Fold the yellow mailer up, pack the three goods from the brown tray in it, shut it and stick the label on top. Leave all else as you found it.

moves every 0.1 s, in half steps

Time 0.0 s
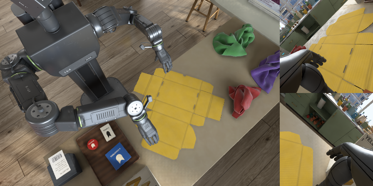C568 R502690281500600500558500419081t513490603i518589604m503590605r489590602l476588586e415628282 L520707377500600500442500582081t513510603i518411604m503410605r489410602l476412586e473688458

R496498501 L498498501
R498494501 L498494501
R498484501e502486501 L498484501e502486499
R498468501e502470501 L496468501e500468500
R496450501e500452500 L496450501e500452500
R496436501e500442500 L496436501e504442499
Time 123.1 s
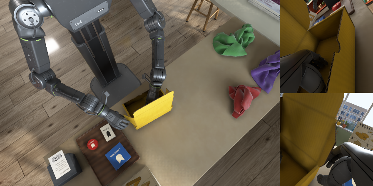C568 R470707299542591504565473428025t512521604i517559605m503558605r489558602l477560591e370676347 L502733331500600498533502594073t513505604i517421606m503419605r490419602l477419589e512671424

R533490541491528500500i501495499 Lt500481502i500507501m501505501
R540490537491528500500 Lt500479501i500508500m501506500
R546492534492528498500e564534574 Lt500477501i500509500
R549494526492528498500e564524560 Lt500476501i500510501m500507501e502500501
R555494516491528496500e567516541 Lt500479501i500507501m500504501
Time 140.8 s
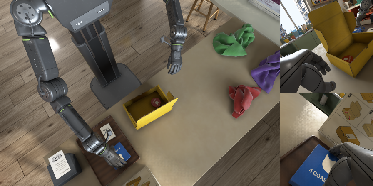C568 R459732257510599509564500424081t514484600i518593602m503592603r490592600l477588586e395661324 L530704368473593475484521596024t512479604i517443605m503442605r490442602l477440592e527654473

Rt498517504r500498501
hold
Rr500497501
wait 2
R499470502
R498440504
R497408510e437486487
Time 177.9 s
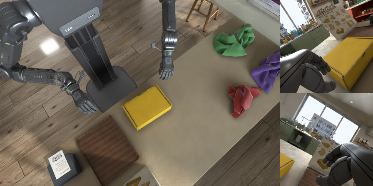C568 R435689311551579467542443429030t513518605i518560605m503561605r490561602l477563592e328665355 L519704360473593475482520596024t513479605i518443606m504442605r490442603l477440592e524645464

hold
hold
hold
hold
hold
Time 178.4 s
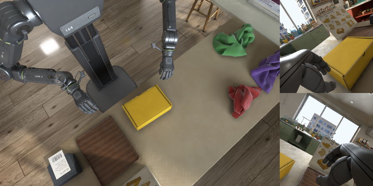C568 R435689311551579467542443429030t513518605i518560605m503561605r490561602l477563592e328665355 L519704360473593475482520596024t513479605i518443606m504442605r490442603l477440592e524645464

R500502504500498500500
R505514513503490504500
R508532529507476508500e493488483
R509552545512460512500e488480474
R507566563517444515500e484470463
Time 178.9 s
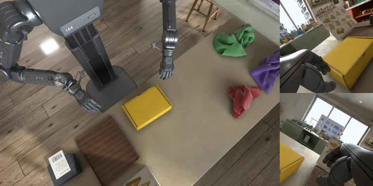C568 R437695316551583477554448434030t513518605i518560605m503561605r490561602l477563592e327664353 L519704360473593475482520596024t513479605i518443606m504442605r490442603l477440592e524645464

R498574577522434513500e481460453
R484574583525428508500e477448442
R465564576527430500500e476438435
R449546555526438488500e476428430
R433526523524454478500e477418429
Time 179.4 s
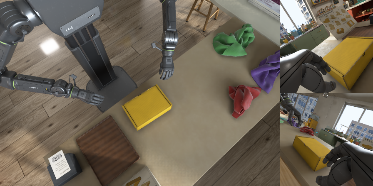C568 R432708332552584515580458458030t513518605i518560605m503561605r490561602l477563592e323654343 L519704360473593475482520596024t513479605i518443606m504442605r490442603l477440592e524645464

R418510480523478471500e480414432
R402500432516506468500e482408438
R385496384506532470500e485410444
R370490343490554475500e488410452
R353484313475568483500e492414458
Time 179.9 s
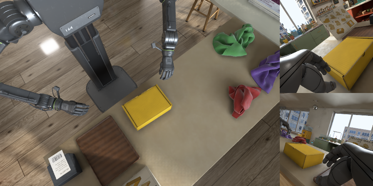C568 R412707315569571513566445449030t513518605i518561605m503561605r490561602l477563592e319637331 L519704360473593475482520596024t513479605i518443606m504442605r490442603l477440592e524645464

R340474299461576492500e494420466
R332464302451578500500e499430470
R334456321447574508500
R348452350450564511500
R375454388458552513500
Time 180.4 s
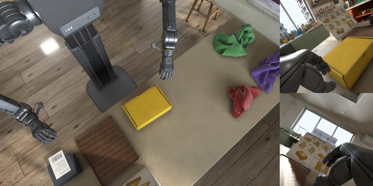C568 R381700277562567459540428443030t513518605i518561605m503561605r490561602l477563592e318622326 L519704360473593475482520596024t513479605i518443606m504442605r490442603l477440592e524645464

R410464425469538509500
R449476459481522506500
hold
hold
R497498501
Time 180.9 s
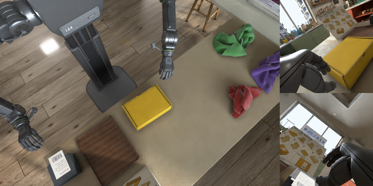C568 R372696269554564445535424446030t513518605i518561605m503561605r490561602l477563592e318619325 L519704360473593475482520596024t513479605i518443606m504442605r490442603l477440592e524645464

hold
hold
R504528495493502496500t500501500r500498500l500498500
R511556487485502490500t500506499i500497500m500499500
R516590477476502486500t500502500i500498500m500498500
R519606471472502484500t500504499i500498500m500499500r500496500l500496500
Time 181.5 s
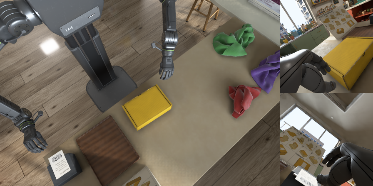C568 R373705266556556439531417453025t513521604i518558605m503560605r490559602l477561592e319631328 L519704360473593475482520596024t513479605i518443606m504442605r490442603l477440592e524645464

R523598467478502487500t500508498i500496499m500498499
R529578463483500489500t500502500i500497500m500496500
R533546460t500502500i500498500m500499500
R532524462t500497501m500500501
R522508473t500501500i500499500m500499500
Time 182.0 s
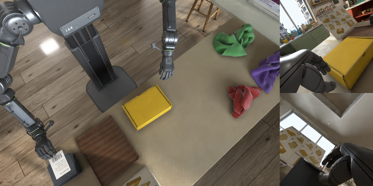C568 R379717258560546435526412461020t513524604i518555605m503558605r490556602l477558592e332656332 L519704360473593475482520596024t513479605i518443606m504442605r490442603l477440592e524645464

Rt501506498i500496499m500498499
R502500496t500499500i500501500m500498500
Rt500499501i500498500m500498500r500497500l500497500
Rt499500502i500497501m500496501r500495500l500495500
Rm500496500r500495500l500495500
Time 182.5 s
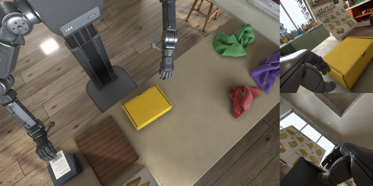C568 R379717257559547434526412461014t513526605i518552606m503554605r490552602l477554592e334657332 L519704360473593475482520596024t513479605i518443606m504442605r490442603l477440592e524645464

Rt500505500i500495500m500495500r500495500l500495500
Rt500506500i500494500m500495500r500495500l500495500
Rt500506500i500494500m500495500r500495500l500495500
Rt500506500i500494500m500495500r500494500l500494500
Rt500506500i500495500m500495500r500495500l500495500
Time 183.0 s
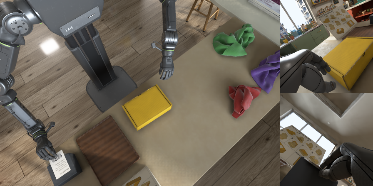C568 R379717257559547434526412461002t512532606i518546606m503547606r489546603l477546592e334657332 L519704360473593475482520596024t513479605i518443606m504442605r490442603l477440592e524645464

Rt500504499i500498499r500499499
Rt501509497i500495498m500499499r500497499l500495500
Rt502515494i499492497m500498498
Rt502518492i499490496m500496497r501497499
Rt502516493r501496498
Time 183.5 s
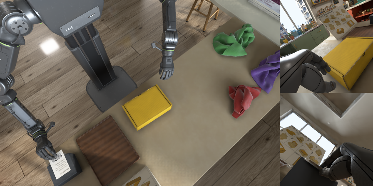C568 R379717257559546434526412461000t513535604i518544606m503546605r489545603l477541592e333657332 L519704360473593475482520596024t513479605i518443606m504442605r490442603l477440592e524645464

Rr501495498
Rr500496498
Rt502515494m501496498
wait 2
R499498502
R498480504e484478492
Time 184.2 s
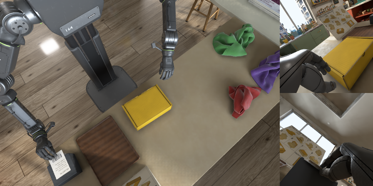C568 R380717257559546434526412461000t513535604i518544606m504546605r489545602l477541592e334657332 L519704360473593475482520596024t513479605i518443606m504442605r490442603l477440592e524645464

R496456505
R494426508
R494402513
R504390520
R521394526t502512495r500500501
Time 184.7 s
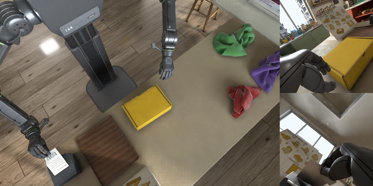C568 R379701259559547434526412461000t513536604i518544606m504546605r489541601l477541592e324643329 L519704360473593475482520596024t513479605i518443606m504442605r490442603l477440592e524645464

R552420539
R582446551
R609470564498500499500
R621484570r500499499
R629492574e520554510
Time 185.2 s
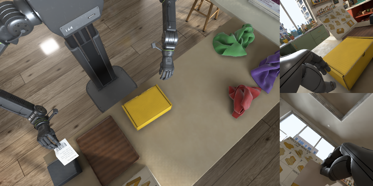C568 R397692269558547433526412461000t513536604i518544606m504546605r489541601l477541592e321636329 L519704360473593475482520596024t513479605i518443606m504442605r490442603l477440592e524645464

R632494576
R635496575
R634498577501500498500
R635498575
R635496575
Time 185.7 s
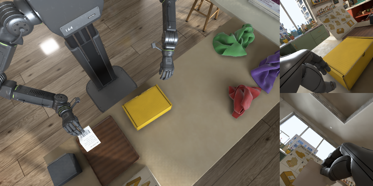C568 R424692284558547433525412460000t513536604i518544606m504546605r489541601l477541592e328652333 L519704360473593475482520596024t513479605i518443606m504442605r490442603l477440592e524645464

R635496575e574590527
R635496575e584588528
R634496577e592584530
R634496577e601582534
R634496577500500500500e609574537
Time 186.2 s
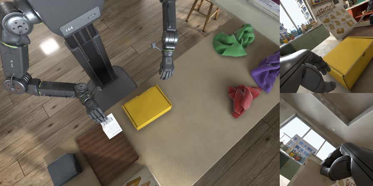C568 R448692297558546433525412460000t513536604i518544606m504546605r489541601l477541592e344669339 L519704360473593475482520596024t513479605i518443606m504442605r490442603l477440592e524645464

R635498575
R635496575
R633498574
R633496574
R629496574e628528543
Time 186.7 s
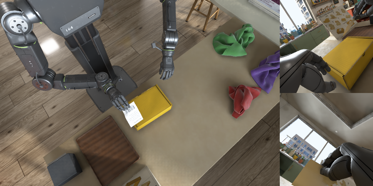C568 R477691313557546433525412460000t513536604i518544606m504546605r489541601l477541592e368681348 L519704360473593475482520596024t513479605i518443606m504442605r490442603l477440592e524645464

R613496564e614516536
R592496554e593508528
R557498534500500500500
hold
R508498506
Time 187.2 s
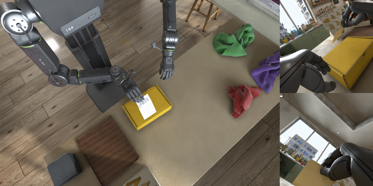C568 R492691321557546432525412460000t513536604i518544606m504546605r489541601l477541592e385683353 L519704360473593475482520596024t513479605i518443606m504442605r490442603l477440592e524645464

hold
hold
hold
R497522501
R496542503
R491556509
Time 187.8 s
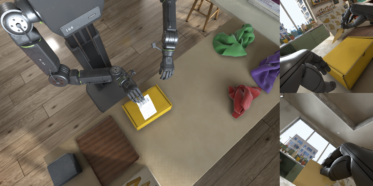C568 R492694321557546432525412460000t513536604i518544606m504546605r489541601l477541592e386683354 L519704360473593475482520596024t513479605i518443606m504442605r490442603l477440592e524645464

R488556516 L495498496t500497500i500504500m500503500r500504500l500503500
R482552523t502511496i499490496m500496498 L484500470504500497500t500494500i500506500m500505500r500506500l500505500
R481548526 L470502439509502495500m500505500
R481546526 L453504404512502493500t500495499i500504499m500501500l500504500
R482546523 L445504380515504492500t501486495i500508497m500504498
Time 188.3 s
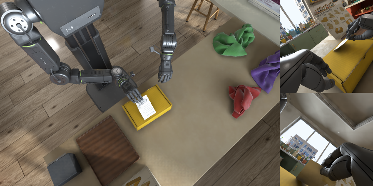C568 R490703325557546432525412461000t513536604i518544606m504545605r489541601l477541592e386684356 L517704355474594478483518597013t513474605i518448606m504447605r490447603l477444592e523651457

R484548519 L439504366518504491500t499500500i500499500m500501500
R488544516 L436504362518504491500t500503501i500497501
R492530512 L435504359518504491500
R494516508 L433504363516504490500t500503501
L440508377516504490500
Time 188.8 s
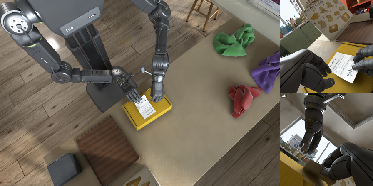C568 R488712328558546433525412460000t513536604i518543606m504545605r489541601l477541592e387684359 L504706326479597491487506599012t513472604i518448605m504448605r490448603l477446592e516662427

L449514399513502491500
L464528433
L480540464
L489548486501500498500
L496548498
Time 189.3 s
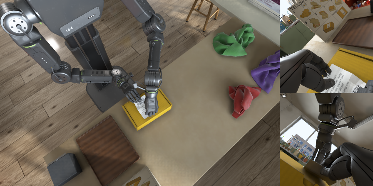C568 R487712328557546433525412460000t513536604i518543606m504545605r489541601l477541592e386684359 L497712312482598498488500599012t513473605i518448605m504448605r490448603l477446592e509664411

L496536503
hold
hold
hold
Lr499499501
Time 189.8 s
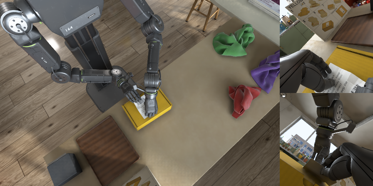C568 R487712328557546433525412460000t513536604i518544606m504545604r489541601l477541592e386684359 L497715312483599497488501599011t513473605i518448605m504450604r490449601l477446592e508664410

Rt502509497i499492497m500497499 Lm499498502
Rt501503499i500497499m500499500 Lm499497502r499498501
Rt500499500i500501500m500501500r500501500l500501500
Rt500499500i500501500m500502500r500502500l500502500 Lm500496503
Rt500498500i500502500m500502500r500503500l500503500 Lr500497502
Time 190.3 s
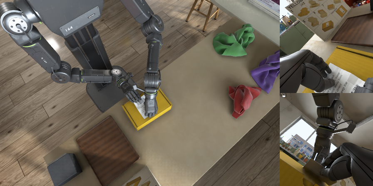C568 R487712328557546433525412460000t513534604i518545606m503546605r489542601l477541592e386684359 L497715312484599497488501599011t513473605i518448605m503450604r489449601l477446592e508664410

Rt500497500i500503500m500503500r500503500l500503500
Rt500493500i500507500m500506500r500507500l500507500 Lm500495504
Rt500492500i500507500r500509501l500509500
Rt500492500
Rt500494500l500506500 Lm500494503r499496502
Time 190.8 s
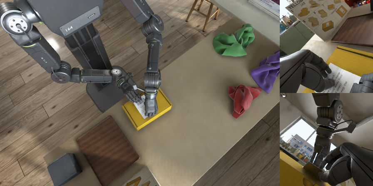C568 R487712328557546433525412460012t513527604i518552606m503552605r489550601l477550592e386684359 L497715312484599497488501599011t513473605i518448605m503450605r490449602l477446592e508664410

hold
Rr500501500
Lm499493504
Rt500501500 L500514504r499495502
hold
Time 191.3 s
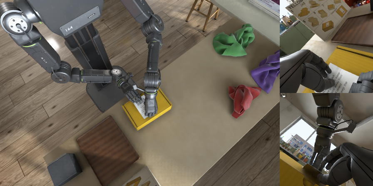C568 R487712328557546433525412460018t513523604i518553606m503553605r489553602l477554592e387684359 L497715312484599497488501599011t513473605i518448605m503450605r489449602l477446592e508664410

Rt500502500 Lm500492504
Rt500502500
R499498502t500502500
R498498504t500502500 Lm500491504r499495501
R496498507e495498496
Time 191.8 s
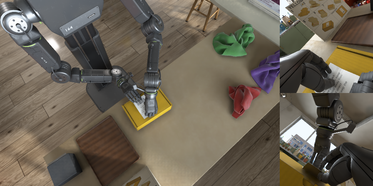C568 R487712329557546433525412460015t512525604i518553606m503553605r489553602l477554592e386684359 L497715312483599497488501599011t513473605i518448605m504450605r489448602l477446592e508664410

R494500508
R493500510 Lm499490504r499495502
R493498510
R494498513 Lr500495502
R493498514t500502500 Lm499489505
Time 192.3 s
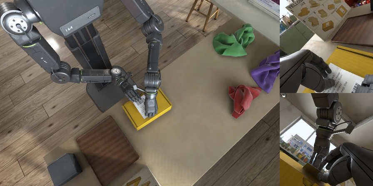C568 R486712330557546432525412460015t512525605i518553606m503553605r489553602l477554592e386684358 L497715312483599497488501599011t513473605i518448605m504450604r489448602l477446592e508664410

R492498516
R490498515 Lm499488505
R489498519t501501499
R488498521t501500499 Lr500495502
R492500512t500499500 Lm499488505
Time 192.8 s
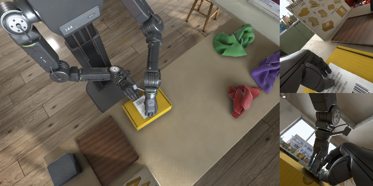C568 R484712333557546433525412460013t513527604i518553606m503553605r489553602l477554592e384685360 L497715312484599497488501599012t513473605i518448605m503449605r489447603l477446592e508664410

hold
hold
hold
Lm498488504r500497501
hold
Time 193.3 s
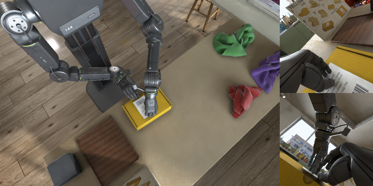C568 R484712333557546433525412460014t513526605i518553606m503553605r489553602l477554592e384685360 L497715312483599497488501599012t512473605i518448605m503449605r490447602l477446592e508664410

R502502496
Lr500498501
hold
Lr500499501
Lm499488505
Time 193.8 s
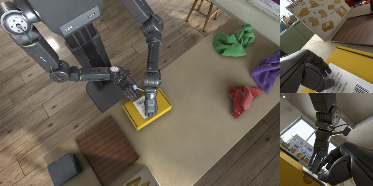C568 R484712333557546433525412460014t513526605i518553606m503553605r489553602l477554592e384685360 L497715312484599497488501599012t512473605i518448605m503448605r490447602l477446592e508664410

hold
hold
R489498514t500495500i499505500m500505501r500505500l500505500 Lr500499501
R472492526502500501500t500492500i499508500m500508501r500508500l500508500 L498514504t500502500i500498500m500485504r499497501l500498500
R447484521505498503500 L496508507502494501500t500507500i500493500m500479503r499492500l500493500
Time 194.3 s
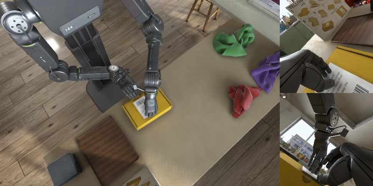C568 R482711335557547433525412460025t513521605i517559606m503558606r489559602l477560592e382685361 L497715312484599497488501599014t512474605i518447605m503448605r490446602l477445592e508664410

R427476500511498505500m500504500 L495500511499486502500m500478503r499491500
R405470476517496506500e387488472 L493490510497478501500m500478503r500491500
R387462463521496508500e370474461 L490484511497474501500m500483502r500497500
R375458455521496508500e363462453 L487480518497476501500m500491501r501502500
R371454455522496509500e363448453 L481478529497480501500m500506499
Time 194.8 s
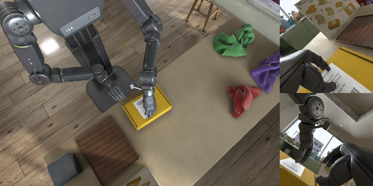C568 R462705330556558441531419450030t512518605i517561606m503561606r489561602l477562592e360682356 L496713314484598493474503596034t512480605i518441605m503426608r489439603l477439592e506667414

R373454456522496509500e366436450 L472482544498486499500m500514498
R378454458521496508500e376424448 L467492555498492499500m500513498e501514547
R396462463518496509500 L469508549m500508499
R417470470513498506500 L477522538m500504499
R447482481509498504500 L487534522
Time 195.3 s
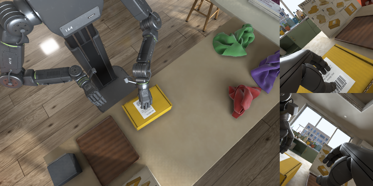C568 R440698323554568451537428441030t512518605i517561606m503561606r489561602l477562592e336668347 L490713322485598491469504595026t512480605i518441605m503441605r490440603l477439592e506670422

R473490491504500502500 L494536513
L497526505
hold
Lm500499501
hold
Lr499500500
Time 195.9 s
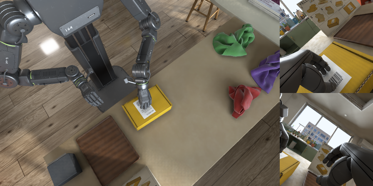C568 R438697322554569452537429440030t512518605i517561606m503561606r489561602l477562592e333665345 L490716323485598490469505595026t512480605i518441605m503442604r490441602l477439592e505671423

hold
hold
L500512504m500499502
Lm500498502
hold
Lt501500500
Lr500500501
hold
Lm500498503
hold
Lm500497503
hold
Lt499500500m499496502
hold
Lr500499500
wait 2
Lm500496503
R501500503
Lm500495503r501499500
hold
Lm499495503
hold
Lr499501500
L500500504t500504500i500496500m499490503r499497500l500496500
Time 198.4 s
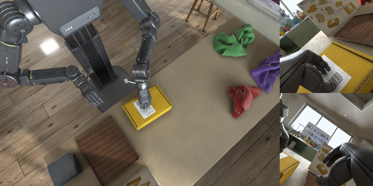C568 R438697322554569452537429440030t512518605i517561606m503561606r489561602l477562592e333666345 L490716323485598490469505595026t512480605i518441605m503442605r490440602l477439592e505671423

L498474508m499489503
L504452515501500503500t500498500i500502500m500498502r500502500l500502500
L513436524499502502500m500503500
L530444548496504503500m501507498
L554462576491506505500m501504498
